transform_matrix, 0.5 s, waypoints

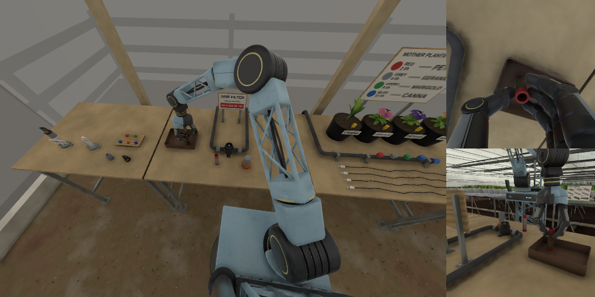R 610 532 89, -3 5 -100, -39 92 6, 21, tips 0 -21 175, 30 16 177, 0 22 179, -30 15 177. Camera 12 213 817, 58 8 -81, 13 -99 0
matrix: -0.921 -0.388 -0.026 0.610 -0.389 0.920 0.050 0.532 0.004 0.056 -0.998 0.089; gripper: 0.021; thumb: 0.000 -0.021 0.175; index: 0.030 0.016 0.177; middle: 0.000 0.022 0.179; ring: -0.030 0.015 0.177

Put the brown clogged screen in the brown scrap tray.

gripper: 0.034; thumb: 0.000 -0.031 0.175; index: 0.030 0.026 0.178; middle: 0.000 0.030 0.179; ring: -0.030 0.026 0.178
